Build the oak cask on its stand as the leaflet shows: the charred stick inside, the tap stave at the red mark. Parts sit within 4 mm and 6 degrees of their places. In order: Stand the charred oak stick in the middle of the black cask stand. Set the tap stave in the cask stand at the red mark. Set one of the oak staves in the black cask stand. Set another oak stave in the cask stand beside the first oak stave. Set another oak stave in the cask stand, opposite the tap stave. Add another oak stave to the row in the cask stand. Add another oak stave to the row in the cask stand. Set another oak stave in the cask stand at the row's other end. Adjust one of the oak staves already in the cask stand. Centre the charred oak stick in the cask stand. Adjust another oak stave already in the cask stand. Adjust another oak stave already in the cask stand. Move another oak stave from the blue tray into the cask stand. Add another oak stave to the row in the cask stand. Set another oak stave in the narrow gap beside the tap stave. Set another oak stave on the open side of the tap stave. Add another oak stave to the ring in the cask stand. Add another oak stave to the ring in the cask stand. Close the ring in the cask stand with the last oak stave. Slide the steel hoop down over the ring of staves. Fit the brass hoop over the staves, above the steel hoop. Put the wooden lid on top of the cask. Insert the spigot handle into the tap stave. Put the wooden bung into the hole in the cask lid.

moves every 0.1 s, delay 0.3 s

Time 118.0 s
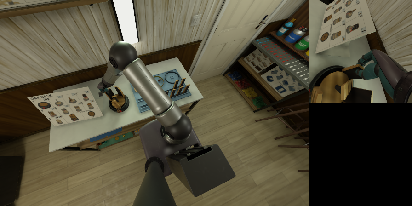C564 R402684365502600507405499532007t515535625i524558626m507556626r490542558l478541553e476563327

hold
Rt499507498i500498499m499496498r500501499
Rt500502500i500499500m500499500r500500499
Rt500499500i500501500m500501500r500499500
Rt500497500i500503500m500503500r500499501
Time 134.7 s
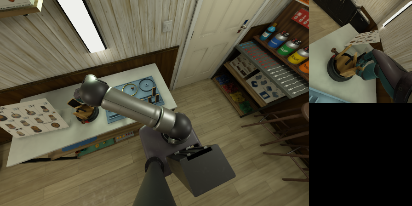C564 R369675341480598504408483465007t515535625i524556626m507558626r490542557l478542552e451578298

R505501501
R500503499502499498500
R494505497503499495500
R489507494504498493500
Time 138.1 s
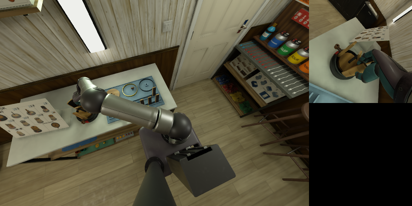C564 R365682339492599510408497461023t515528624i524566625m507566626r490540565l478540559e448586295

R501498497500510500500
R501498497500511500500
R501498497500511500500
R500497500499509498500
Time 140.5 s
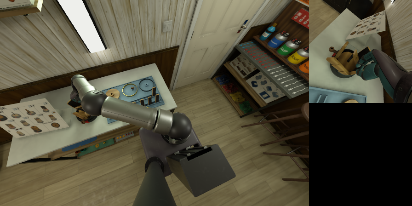C564 R363679341505600502402505481001t515537624i524554626m507552625r490540566l479539560e446590294

Rt500505498i499497499m499497499r500500499l500500499
Rt500507497i499496498m499496498r500500497l500500497
Rt500504498i499498499m500497499
Rt500503499r500500497
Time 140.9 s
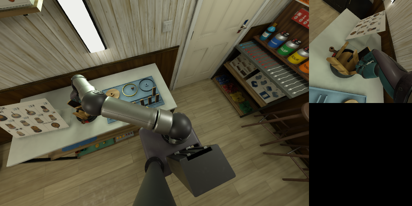C564 R363679341505600502402505481000t515540625i524551625m507551625r490540566l479539560e446590294

Rr500500497l500501498
Rr500501498
Rr500501498
hold
hold
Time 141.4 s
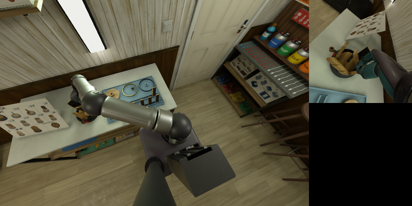C564 R363679341505600502402505481000t515541624i524550625m507550625r490540562l479540556e446590294

R501491499t500502499i500499500m500500499
R502484497502499500500t500495500i501507501m500507500r500500502l500500501
R504481490506497500500t500488501i501514501m501515501l501499503
R507485482511494500500t500486501i501517501m501516501
R509490474516492501500i499512500m499511501r500500502l500499503
R510494469520491501500m499505500
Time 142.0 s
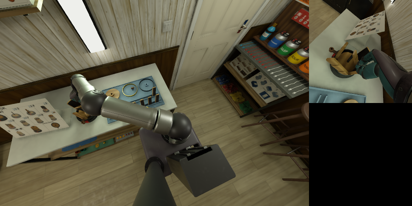C564 R363677341505600502402506481000t515540624i524551625m507551624r490541561l478540555e447589293

R511498466522490502500r499500502
R512501466522489503500
R513506466522489504500r500500502
R512511467522490505500
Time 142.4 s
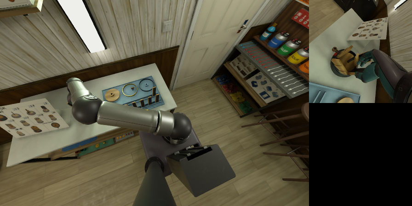C564 R365673335503598518404508475025t515527625i524567626m506567626r490541564l479539559e447581282

R512515468520491505500r500499501
R512516471519492505500e506494475
R512516475516493504500e503507464
R512516478514494503500
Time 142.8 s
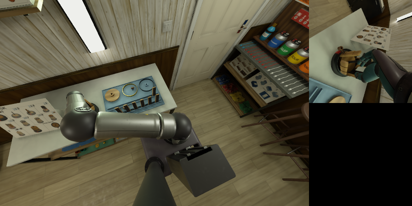C564 R368675324495590543407511465026t515526625i523567626m506567625r490541566l478539559e450573268

R509512483512496503500
R506508487509497504500
R503503492506498503500
hold
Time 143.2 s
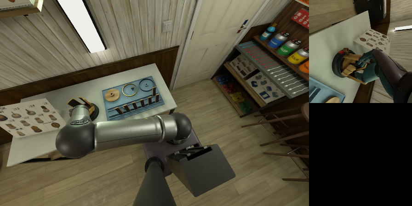C564 R371680316486580559410514460026t515526625i523567626m506567625r490540566l478539559e452574257

hold
hold
hold
hold
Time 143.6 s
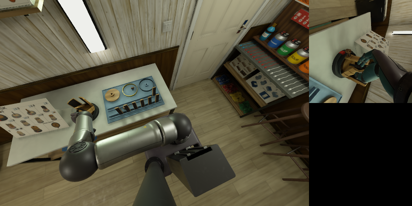C564 R372682313482574565410515459026t515526625i523567626m506567625r490540566l478539559e453582245

hold
R500504504500500501500
R499510509
R498516514499501501500
R497518517t500506500i500494500m500495500
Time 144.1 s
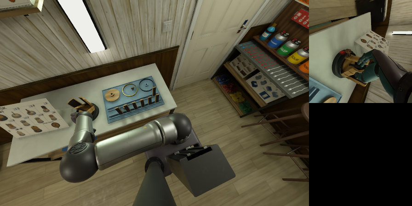C564 R372682313482574565410515458026t515526625i523567626m506567625r490540566l478539559e453582245

R498516515
R499512512t500506500i500494500m500494500
R500506506t500506500i500494500m500494500
Rt500505500i500494500m500494500
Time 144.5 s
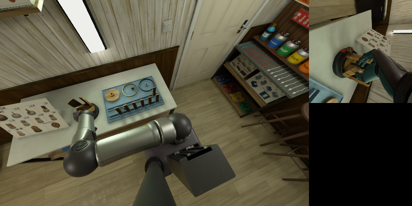C564 R371687318482574564410514459022t515529625i523565626m506565626r490540566l478539559e450587247

Rt500505500i500494500m500494500
Rt500501499i500498499m500494499
Rt500506498i500497499m500498499
Rt501511497i499496498m500497498r500500497l501501498
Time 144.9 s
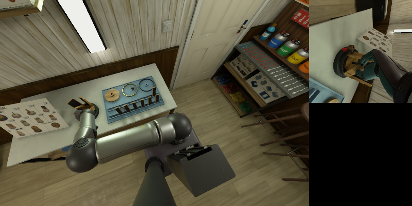C564 R370690320482574564410513459009t515534625i524558626m506558626r490540566l478539559e449590249

Rt501511497m499498498
Ri499495498m499496498r500500497l501501497
Rr500500497l501500498
Rl500500498
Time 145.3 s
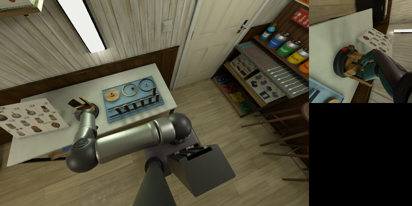C564 R370690320482574564410513459007t515535625i524557626m507557626r490540565l479539558e449590249

Rr500500497l500500498
R501499500
Rr500501497l500501498
hold
R501499499
R502498498r500501498l500501498
R502497499499500500500
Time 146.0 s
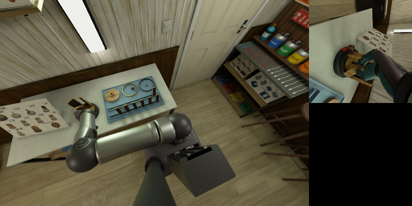C564 R370690320482574564410513459007t515535625i524557626m506557626r490540559l478541554e449590249

R501497502496500499500
R500496506493500498500r500502499
R498494508490500497500
R498491511488500497500
R497489513487500497500e499477550
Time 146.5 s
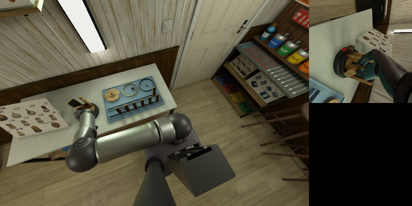C564 R370690320482575563410513459007t515535625i524557626m506557626r490541557l478542552e449589250

R497489515485500496500e500485547
R496489516484500496500e499494541
R496489518483500495500e498502536
R496490519483500495500e497508533
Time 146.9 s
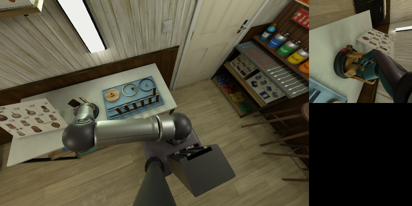C564 R369688323485583553410511457007t515535625i524557626m506557625r490543556l478542551e448580265

R497492520483500495500
R497493520483500495500
R496494521483500495500
R496496520484500495500
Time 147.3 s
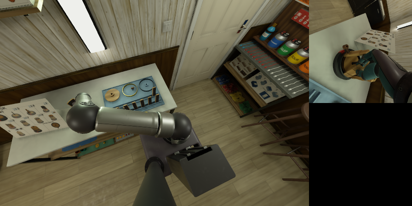C564 R367685328490592537411508456007t515535625i524557626m506557626r490543556l478542551e448579277

R496497519485500495500
R497498517486500496500
R497498516488500497500
R498499514490500497500
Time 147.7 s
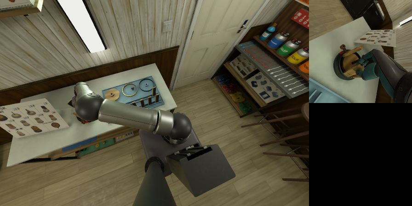C564 R366683334496598518411504454007t515535625i524557626m506557626r490543556l478542551e447585289

R499499510492500498500
hold
hold
hold
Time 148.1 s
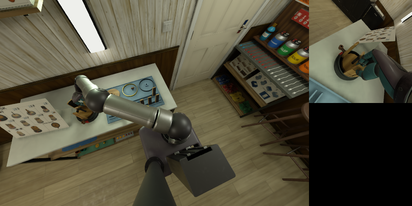C564 R364683339500600503411502454007t515535625i524557626m506557626r490543556l478542551e447594300

hold
hold
hold
hold
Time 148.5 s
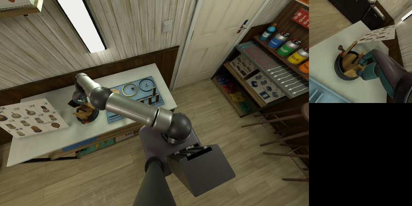C564 R364683340501600499411501454007t515535625i524557626m506557626r490543556l478542551e448597303

R501499500
R501500501
R501500501500499500500
R501501501
hold
R501501499
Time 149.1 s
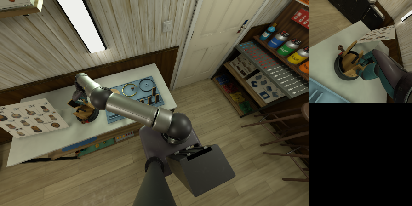C564 R364684341501600499411501454007t515535625i524557626m506557626r490543556l478542551e448597303

R502500499
hold
hold
hold
Rt500507498i499496499m500497498
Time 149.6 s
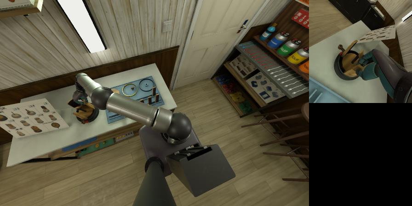C564 R364684341501600499412501453007t515535625i524557626m506557626r490543556l478542551e448599304

Rt500502500i500499500m500499500
Rt500499500i500501500m500501500
Rt500497500i500503500m500503500
Rt500495500i500505500m500505500
Rt500492500i500508500m500508500r500498503l501498503
Rt500495500i500506500m500506500r500499503l500499503
Rr500498507l501498505
Rl500499503
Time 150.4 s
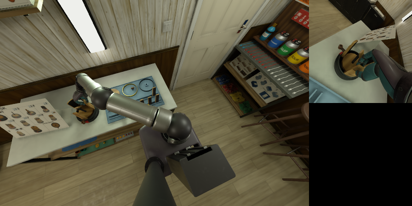C564 R364685341502600499412501453015t515531625i524561626m506561626r490543556l478542552e448599304

Rr500500504l500500502
Rr500500502l500500502
Rr500500502
hold
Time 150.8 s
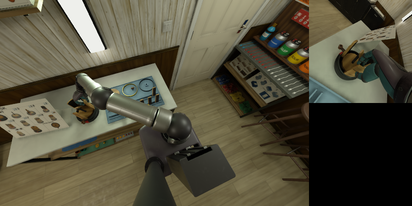C564 R364684341501600499412501453024t515527625i524566626m506566625r490541563l478539556e448599304

Rl500500501
Rr500499501
Rl501500501
hold
R501495499
R501487499
R502474499
R502462499
R504458501499504502500t500489500i500511500m500511500
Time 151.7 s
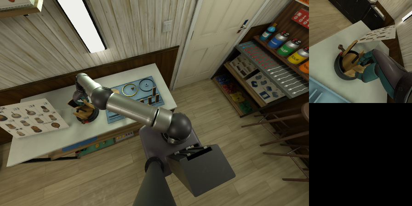C564 R364684341501600499412501453024t515527625i524566626m506566625r490540566l479539559e448599304

R507463503498513505500t500477500i500523500m500523500
R510474505497523508500t500467500i500533500m500533500
R513487505497530510500t501470498i500527499m500531499
R515497506498534511500t501481497
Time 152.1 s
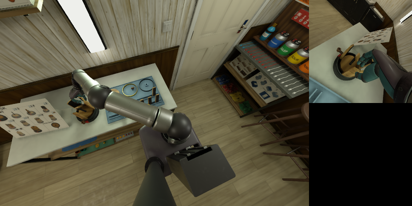C564 R364674341501600499411500454027t515526625i524568626m506568625r490540566l479539559e448592302

R515502506499535511500i500508498m500509499
R516503506500536511500m500502500
R516503506501537509500
R516504506502537506500
